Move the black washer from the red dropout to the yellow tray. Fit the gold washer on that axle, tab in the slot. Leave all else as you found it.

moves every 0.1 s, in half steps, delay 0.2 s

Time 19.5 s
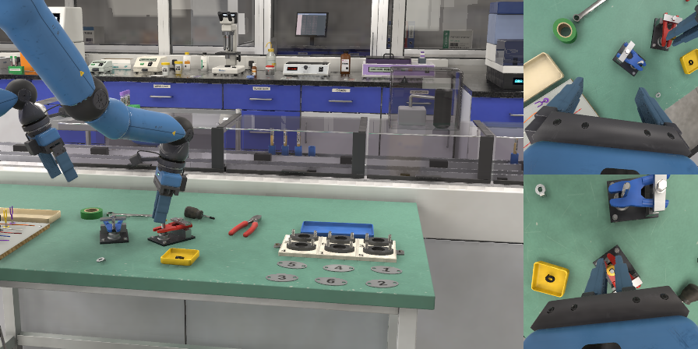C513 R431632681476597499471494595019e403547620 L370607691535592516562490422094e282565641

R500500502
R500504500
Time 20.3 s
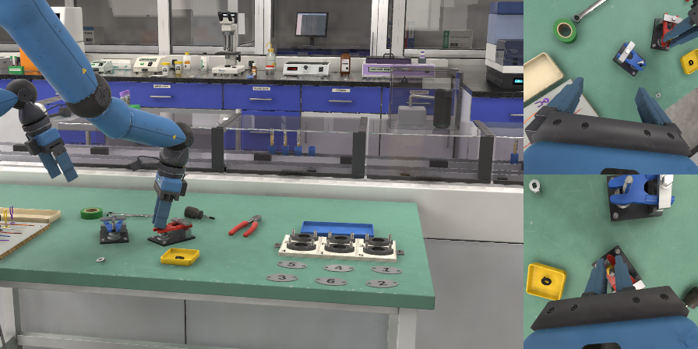C513 R431636681476597499471494595019e404546621 L370607691535592516562490422094e282565641

hold
hold
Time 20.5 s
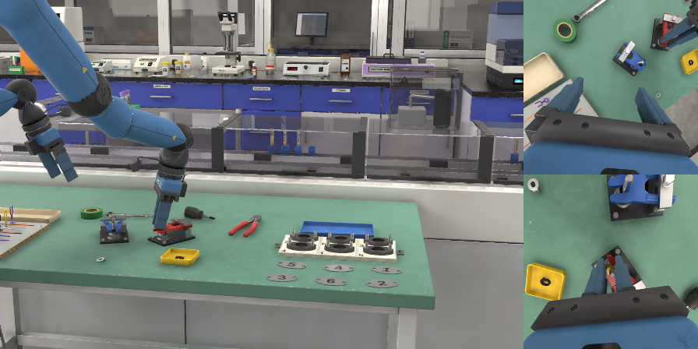C513 R431636681477597499471494595019e405545622 L370607691535592517562490422094e282565641

R500502500500500500512
hold
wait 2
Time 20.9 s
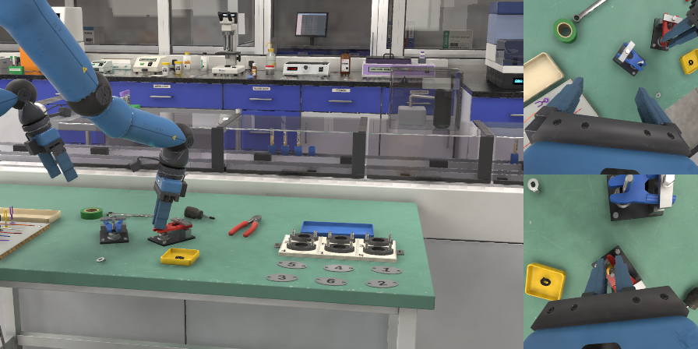C513 R431636681477597499471494595019e405545622 L370607691535592517562490422094e282565641

hold
hold
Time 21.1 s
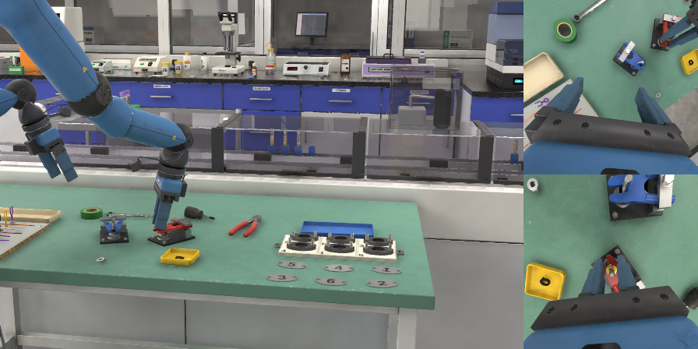C513 R431636682477597499471494595030e405545622 L370607691535592517562490422094e282565641

hold
R500500498
R500496498
R500486498
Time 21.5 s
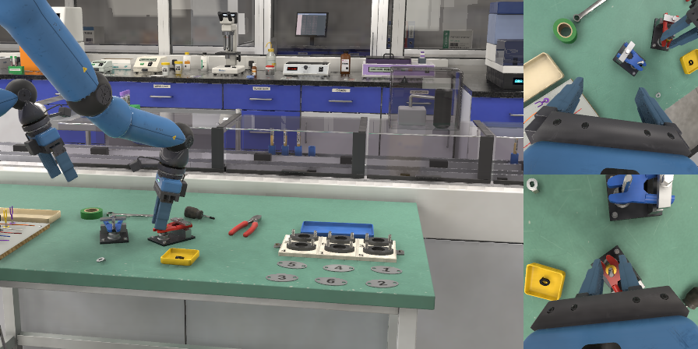C513 R431636682477597499471494595030e405545622 L370607691535592517562490422094e282565641

R502468500500500500539
R502452500
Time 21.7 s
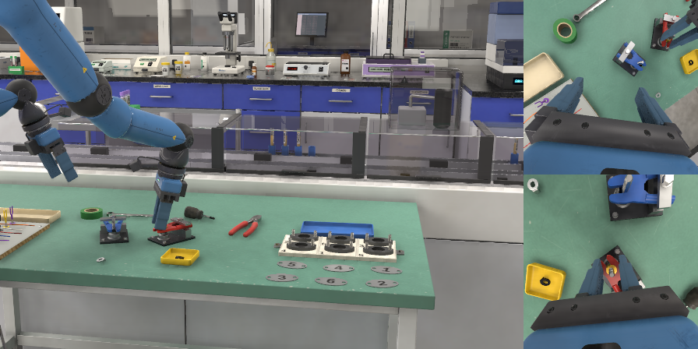C513 R431636682477597499471494595031e404546622 L370607691535592516562490422094e282565641

R504444500
R506442502
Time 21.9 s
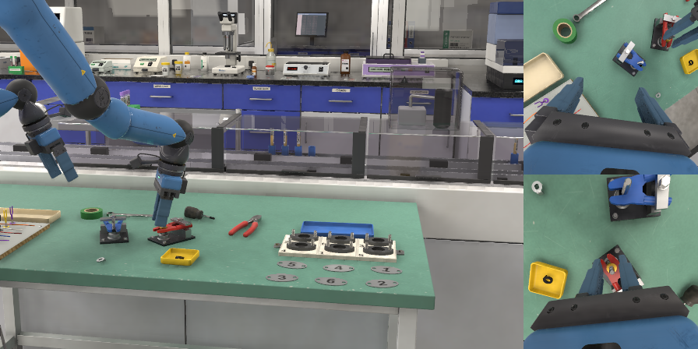C513 R431634682477597499471494595031e403547620 L371607691535592516562490422094e282565641

R506450502500500500500
R504464502
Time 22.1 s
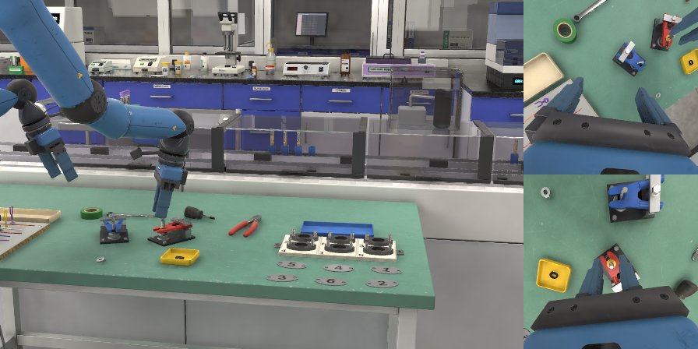C513 R432627682477597499471494595031e402549618 L370607691535592516562490422094e282565641

R504480500
R502490500
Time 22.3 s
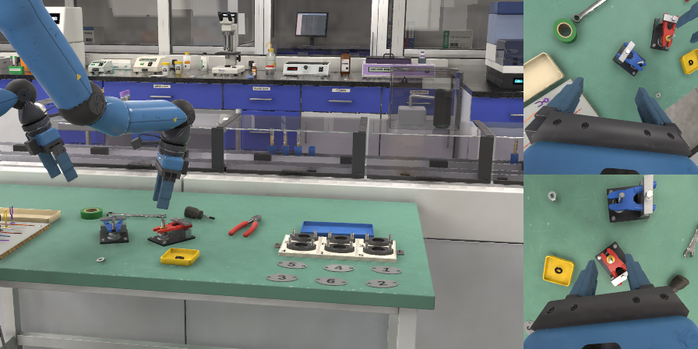C513 R432622682477597499471494595050e402550617 L370607691535592517562490422094e282565641

hold
hold
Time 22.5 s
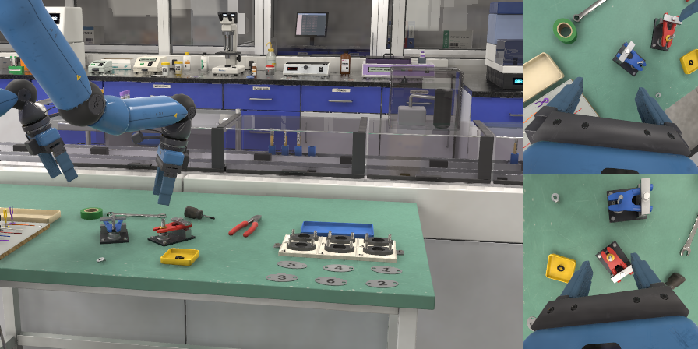C513 R433619682477597499471494595070e402550617 L370607691535592516562490422094e282565641

hold
hold
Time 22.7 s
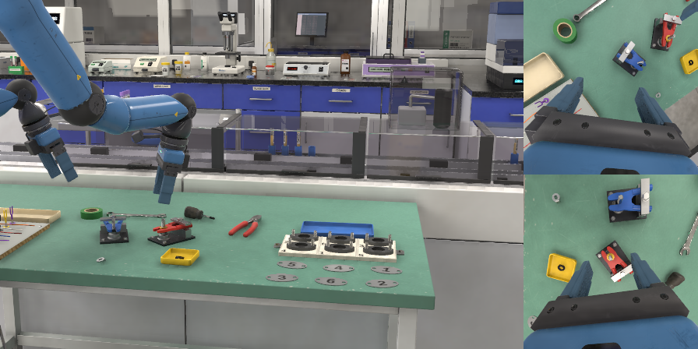C513 R433618682477597499471494595070e402550617 L370607691535592516562490422094e282565641

hold
hold
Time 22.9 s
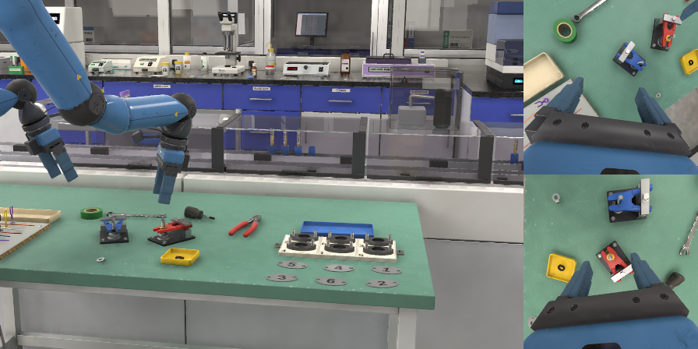C513 R433618682477597499471494595070e402550617 L370607691535592516562490422094e282565641

hold
hold
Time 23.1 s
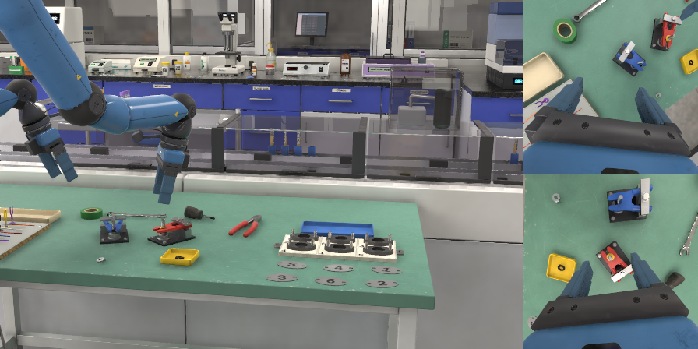C513 R433618682477597499471494595070e402550617 L370607691535592516562490422094e282565641

hold
hold
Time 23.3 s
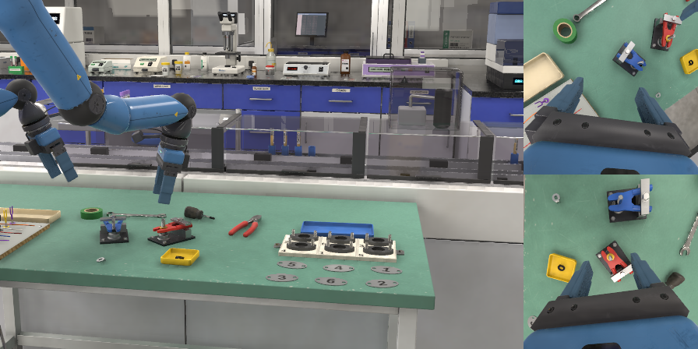C513 R433618682477597499471494595070e402550617 L370607691535592516562490422094e282565641

done
